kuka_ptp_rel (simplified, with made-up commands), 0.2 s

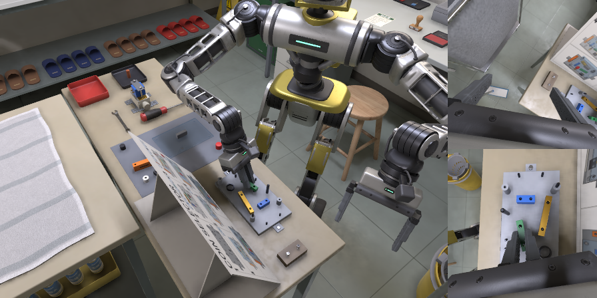R joints 62 29 -71 99 -108 75 -13, 451 -15 40, 9 40 -91, 97 -23 0, 11. L joints 69 55 -52 97 -114 87 28, 551 299 181, 47 -5 -88, -11 -99 0, 110. Torso joints 365. Base. Camera 1008 202 803, -61 -33 -73, -47 88 0

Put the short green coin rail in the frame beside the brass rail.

R: PTP_REL {A1 -0.46, A2 0.08, A3 -0.26, A4 -0.25, A5 -0.34, A6 -0.54, A7 -0.31}
R: GRIP(0.1)
